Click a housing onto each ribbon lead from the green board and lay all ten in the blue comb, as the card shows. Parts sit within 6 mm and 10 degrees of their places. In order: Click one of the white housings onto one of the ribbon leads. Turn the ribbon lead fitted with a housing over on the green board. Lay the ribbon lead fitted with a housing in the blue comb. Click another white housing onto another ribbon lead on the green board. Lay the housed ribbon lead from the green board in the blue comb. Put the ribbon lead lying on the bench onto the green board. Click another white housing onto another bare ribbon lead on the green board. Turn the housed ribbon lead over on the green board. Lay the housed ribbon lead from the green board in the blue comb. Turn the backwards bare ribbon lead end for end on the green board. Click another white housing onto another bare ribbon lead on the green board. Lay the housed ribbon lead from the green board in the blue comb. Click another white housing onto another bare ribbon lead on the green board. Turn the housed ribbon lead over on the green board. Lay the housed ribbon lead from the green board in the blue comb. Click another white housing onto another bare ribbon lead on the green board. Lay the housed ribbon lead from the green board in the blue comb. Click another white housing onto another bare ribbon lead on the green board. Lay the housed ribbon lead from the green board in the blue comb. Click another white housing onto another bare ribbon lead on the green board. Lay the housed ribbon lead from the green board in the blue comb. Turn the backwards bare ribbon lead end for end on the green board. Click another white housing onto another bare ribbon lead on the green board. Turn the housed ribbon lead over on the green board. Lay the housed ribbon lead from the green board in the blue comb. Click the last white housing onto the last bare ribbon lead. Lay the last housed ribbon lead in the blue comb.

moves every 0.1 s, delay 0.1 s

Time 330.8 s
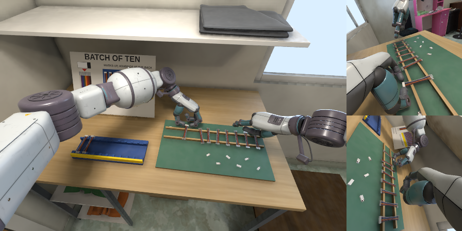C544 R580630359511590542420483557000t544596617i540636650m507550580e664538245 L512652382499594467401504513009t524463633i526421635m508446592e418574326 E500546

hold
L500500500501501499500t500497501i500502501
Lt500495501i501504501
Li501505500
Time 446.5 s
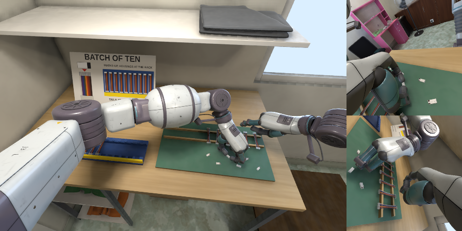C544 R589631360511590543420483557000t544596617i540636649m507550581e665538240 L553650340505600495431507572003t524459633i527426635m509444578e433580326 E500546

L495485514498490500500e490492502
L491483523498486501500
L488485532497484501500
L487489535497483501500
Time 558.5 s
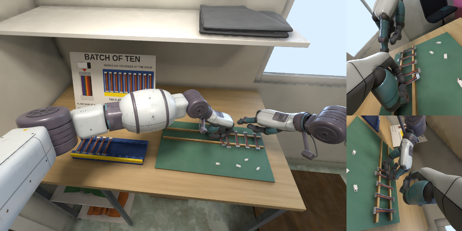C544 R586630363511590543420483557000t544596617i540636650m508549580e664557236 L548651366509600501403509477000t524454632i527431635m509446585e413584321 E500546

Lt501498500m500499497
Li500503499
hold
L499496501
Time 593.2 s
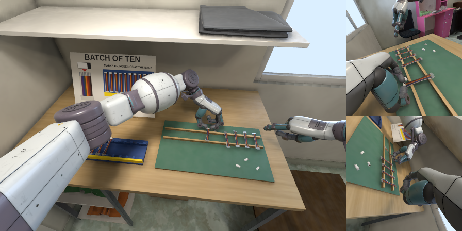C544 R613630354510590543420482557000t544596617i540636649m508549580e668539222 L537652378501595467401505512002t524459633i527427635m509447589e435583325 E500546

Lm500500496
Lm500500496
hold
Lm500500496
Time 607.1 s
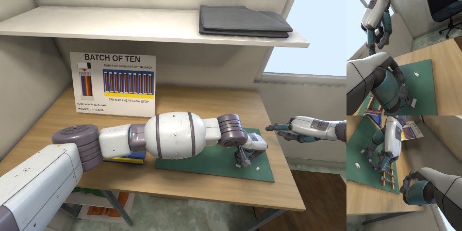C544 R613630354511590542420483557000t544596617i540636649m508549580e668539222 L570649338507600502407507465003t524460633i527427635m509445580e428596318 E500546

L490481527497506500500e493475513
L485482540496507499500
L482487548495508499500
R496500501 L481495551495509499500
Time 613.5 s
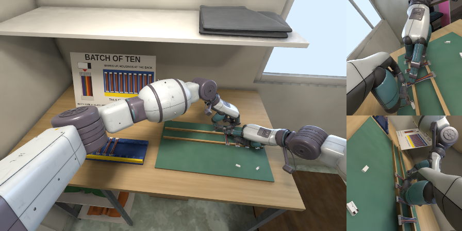C544 R577649363503589546417477550000t544596617i538640648m508549580e661569240 L556651378505600494400504491004t524460633i527427635m509444579e432586324 E500546

Ri506487505
Ri506487505 L500501503
Ri506486505
Ri506485505
Ri506485505
R501513500i506484505
hold
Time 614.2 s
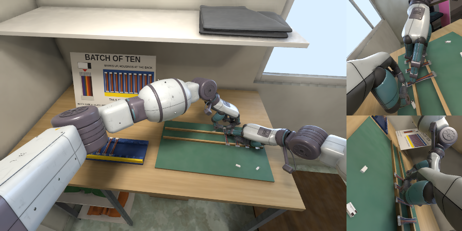C544 R577649363503589546417476551000t544596617i540639649m508549580e661569240 L556651378505600494400504491004t524460633i527427635m509444579e432586324 E500546

R501513500i506484505 L499502501501500500500
R500513501i505483505 L499502500501499500500
Ri505483505 L499502499
R500514502i505483505 L500501499
R500514502
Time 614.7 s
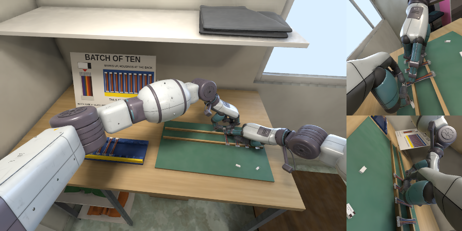C544 R576648363503589546417476550000t544596617i541637649m508549580e661569241 L555651378505600496401504491004t524460633i527427635m509444579e431586324 E500546

R500514502 L500502501
Ri504485504 L500503502
R501515501 L500503502
Ri503486504
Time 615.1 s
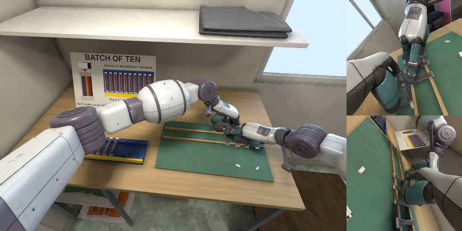C544 R576648364502589546417476550000t544596617i541635650m508549580e661569241 L555651377505600496401504491004t524460633i527427635m509444579e431586324 E500546

L500503502
hold
Ri503487503
Ri502488503
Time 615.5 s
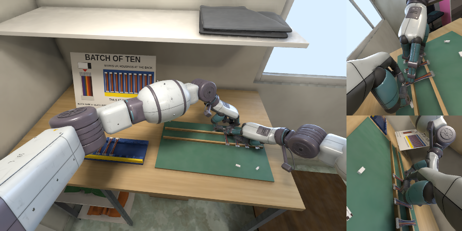C544 R576648364502589546417476550000t544596617i541635650m508549580e661569241 L555651377505600496401504491004t524460633i527427635m509444579e431587324 E500546

L501502501
hold
L502502501
Ri502487504
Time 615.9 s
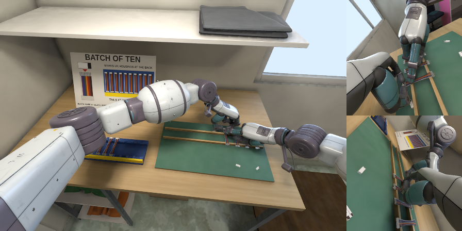C544 R576648364502589546417476550000t544596617i541635650m508549580e661569241 L556651377505600496401504491004t524460633i527427635m509444579e431587324 E500546

L502502502
L503502502
Ri502488504
L502502501500503500500
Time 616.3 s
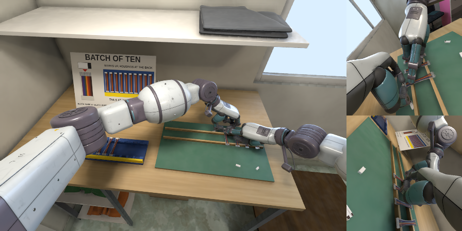C544 R576648364502589546417476550000t544596617i540635650m508549580e661569241 L556651377505600496401504491004t524460633i527427635m509444579e432587324 E500546

L501502500500506500500
Ri503489504 L501502500500507500500
L501502500500507500500
hold
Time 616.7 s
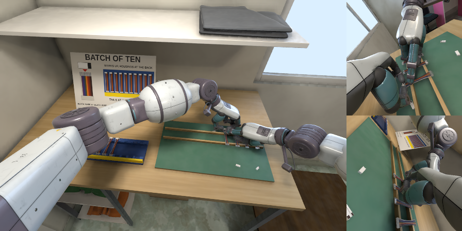C544 R576648364502589546417476550000t544596617i540635650m508549580e661569241 L556651377505600496400505499004t524460633i527427635m509444579e433587324 E500546

hold
hold
L500502501499500501500
Ri503490503 L500502500
hold
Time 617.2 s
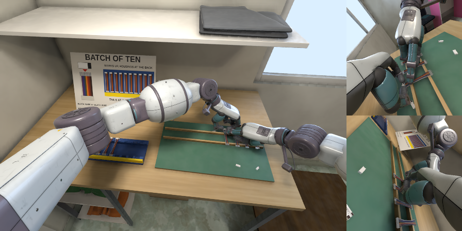C544 R576648364502589546417476550000t544596617i540635650m508549580e661569241 L556651376504600495400504501004t524460633i527427635m509444579e434587324 E500546

Lt501492496i501505498
hold
hold
Ri503490503 Lt501494497i501504498
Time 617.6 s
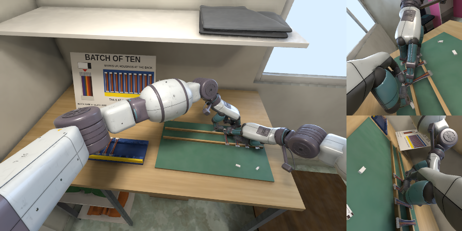C544 R576648364502589546417476550000t544596617i540635650m508549580e661569241 L556651376504600495400504501004t524460633i527427636m509444579e434587324 E500546

Lt500498499i500502499
Lt500501500i500499500
Ri503491503
Lt500502500i500498500
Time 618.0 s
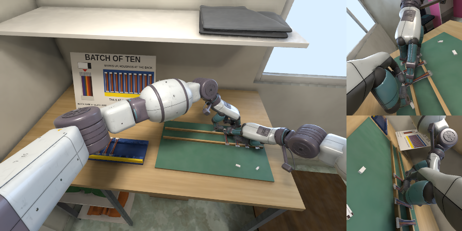C544 R576648364502589546417476550000t544596617i540636650m508549580e661569241 L556651376504600495400504501004t524460633i527427636m509444579e434587324 E500546

hold
Lt500503500i499496500m500501502
Li499495500m500501507
Lm500500507
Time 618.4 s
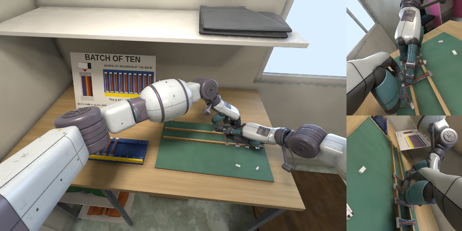C544 R576648364502589546417476550000t544596617i540636650m508549580e661569241 L556651376504600495400504501008t524462633i527424636m509444580e434587324 E500546

Lm500500507
Lt501500501m500500507
Lm500501506
L500502503
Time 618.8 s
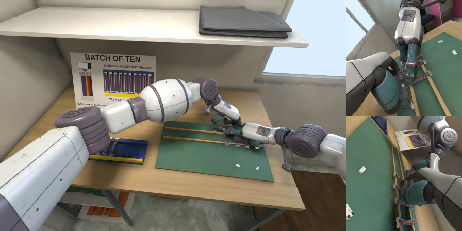C544 R576648364502589546417476550000t544596617i540636650m508549580e661569241 L556651376504600495400504501010t524463633i526421636m509445590e434587324 E500546

L500503507497495499500
L501503512495490498500
L500504514494487498500m500500501e499501500
L500503514494487498500e498500500
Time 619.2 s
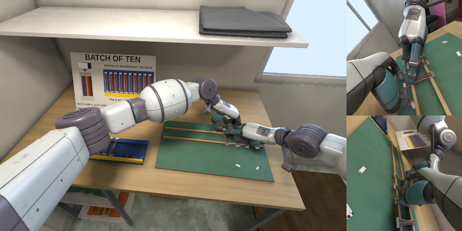C544 R576648364502589546417476550000t544596617i540636650m508549580e661569241 L556651379506599491400505492010t525463634i526421636m509446592e434587324 E500546

L500502510496491498500
hold
hold
L500502502
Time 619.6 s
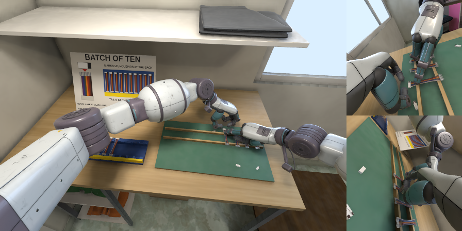C544 R576648364502589546417476550000t544596617i540636650m508549580e661569241 L556651381509599487402506481010t525463634i526421636m509446593e434587324 E500546

hold
hold
hold
L500503502
hold
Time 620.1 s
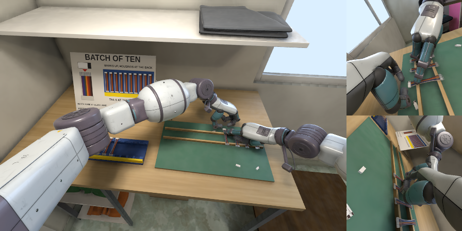C544 R576648364502589546417476550000t544596617i540636650m508549580e661569241 L556652381509599487402507481010t525463634i526421636m509446593e434588323 E500546

hold
hold
R501515501 L501503502t499498500i500502500
R501516501i503491502 Lt500495500i501506500
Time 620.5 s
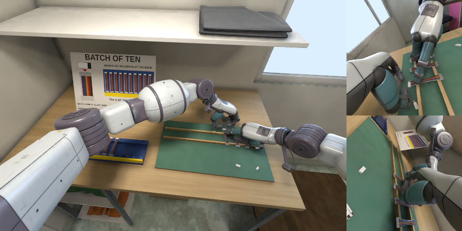C544 R576648364502589546417476550000t544596617i540636650m508549580e661569241 L556652381509599488402507481009t524463634i526421636m509446593e434588323 E500546

L500504502
R501516502 L500504502500500501500t500496500i501506500
R501516502i503489504 L500505502t500497500i501506500
R501516501i503489504 Li500506500
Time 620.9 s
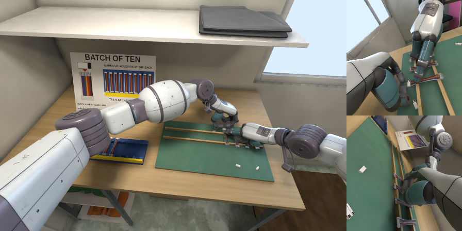C544 R576648364502589546417476550000t544596617i540637649m508549580e660569241 L556653381508599488402506481000t524458634i527429636m509446593e434588323 E500546

R501517501 L499504501t500497500i500506500
Lt500496500
L499503501t500495500
Ri504488504 Lt500495499
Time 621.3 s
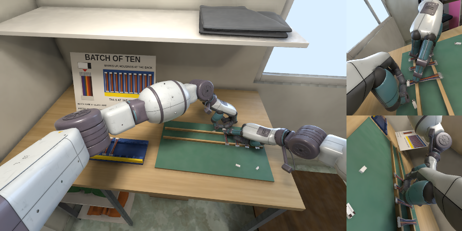C544 R576649364501588547417475550000t544596617i539637649m508549580e661569241 L556653381508599488402506481000t524454634i528434636m509446593e434588323 E500546

Ri504488505 Lt500495499
Lt500499499i501502499
Lt500499499i501503498m500500497
Lm500501496
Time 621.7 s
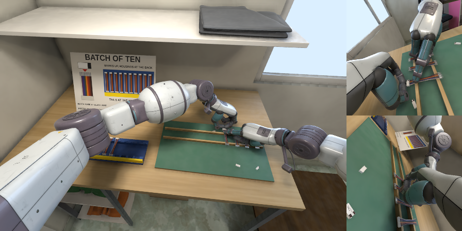C544 R576649364501588547417475550000t544596617i540637650m508549580e661569241 L556653381508599488402506481000t524452633i528435636m509445592e434588323 E500546

Lm500501496
Ri505489503 Li500502499m500500496
hold
Lm500499497
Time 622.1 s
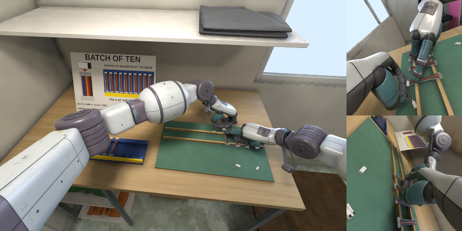C544 R576649364501588547417475550000t544596617i540637649m508549580e661569241 L556653381508599488402506481000t524452633i528435635m509446586e434588323 E500546

Ri505488504
R501517502 L500502500
R501517503 L500503498
R501517504 L500503496
R501517504 L500504497t501497499i501503499
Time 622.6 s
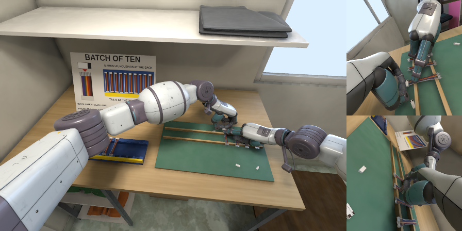C544 R576648364501588547417475550000t544596617i541636650m508549580e660569242 L556653380508599488402506481000t523452633i528435635m509445585e433588323 E500546

R501517504 L501504497t502495498i501505498m500500498
L501504497i501506497m500500496
R501518503i502489503 Lt502495497
Lt502495497i501507496m500500496
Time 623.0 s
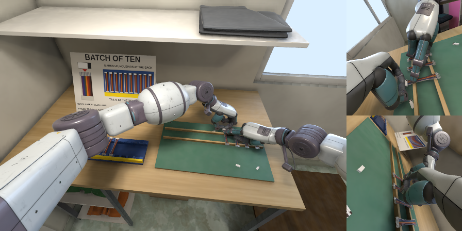C544 R576648365500588547417474549000t544596617i542635650m508549580e660569242 L556654379508599488402506481000t523450633i528435636m509445582e432589323 E500546

Ri501489503 Lm500499497
hold
R501518503 L501503497
R501518504i500489504 L502504496
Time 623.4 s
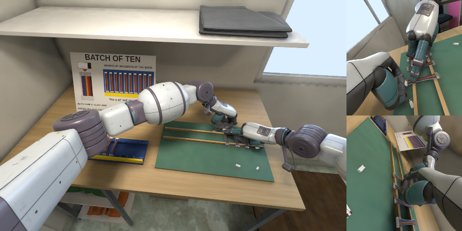C544 R576648365500588547417474549000t544596617i542636649m508549580e660569242 L556654379508599488402506481000t523450632i528435635m509444579e432589323 E500546

hold
L502504496
Ri499489504
hold
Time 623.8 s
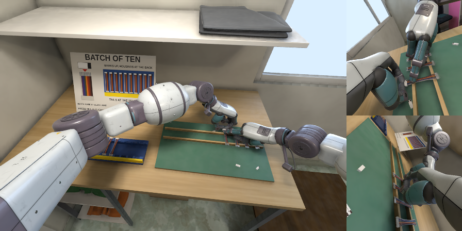C544 R576648365500588547417474549000t544596617i542636649m508549580e660569242 L556654379508599488402506481000t522450632i528435635m509444579e432589323 E500546

Ri499490504 L501503498i501506497
R501517501 L501502501t502500499i500501498m500501503
R500517499 L501501505t502508501i499492499m500502509
Ri500489504 L502498507t501512501i498486500m500500510
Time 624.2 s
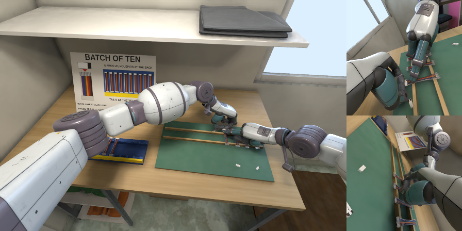C544 R576649364501588547416475549000t544596617i539637649m508549580e661569242 L556654380508599487402506481000t523452632i528433634m509446583e433589323 E500546

L502497508498502500500t501512502m500500508
Ri502488504 L502499506491509500500t500508501m499500506
Ri503488504 L502503503484517500500t500503500
L503504499484518500500
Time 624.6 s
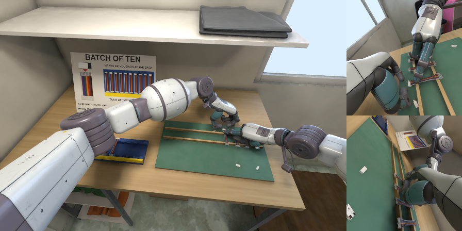C544 R576649364502588547417475549000t544596617i538637650m508549580e661570242 L556652381506597476400505492010t524464633i526421635m508446592e443588324 E500546

Ri504488504 L502503495490510500500t500499500
Ri504488504 L500502493
Ri504487504 L498502494
L499502497500500500500
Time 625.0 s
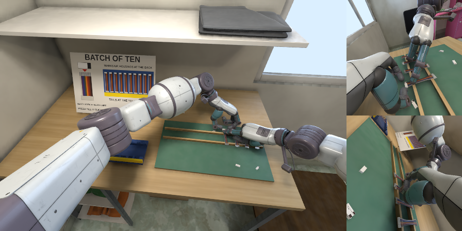C544 R576649364501588547417475549000t544596617i538637649m508549580e661569242 L556652377504594467400505501009t524463633i526421635m508446593e448588324 E500546

Ri505487504
hold
hold
R502517501
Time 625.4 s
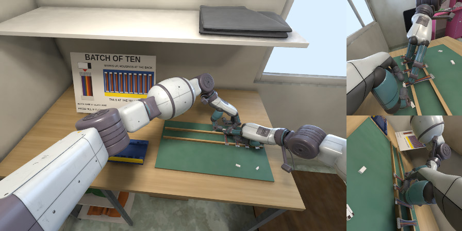C544 R576649364501588547417475549000t544596617i539636649m508549580e660570241 L556653377504595468400505501009t524463634i526421635m508446593e447588324 E500546

Ri505487504 Li500503500
L500502501499501500500i500505500
hold
Li500505500
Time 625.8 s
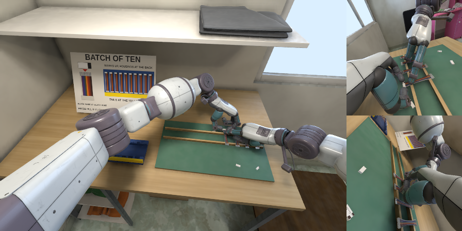C544 R576649364501588547417475550000t544596617i540637649m508549580e660570241 L556652376504594467400505502007t524463634i526425636m508446593e448588324 E500546

Li500505500
Li500505500
Lt500498499i500501499
Lt501496499i501502498m500500498
